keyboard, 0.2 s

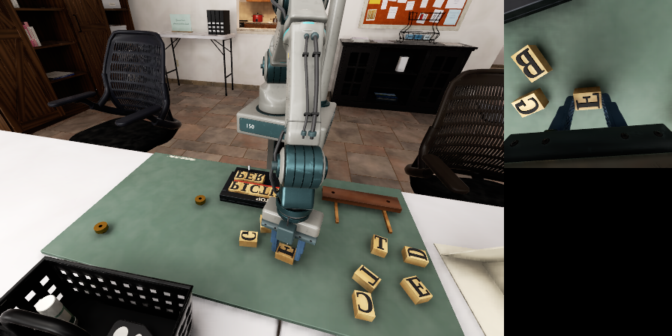R 82 437 310, -1 100 0, 91 0 -42, 42. Base. Camera 476, 1 57 82, 100 -1 0

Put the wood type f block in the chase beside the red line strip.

> x32
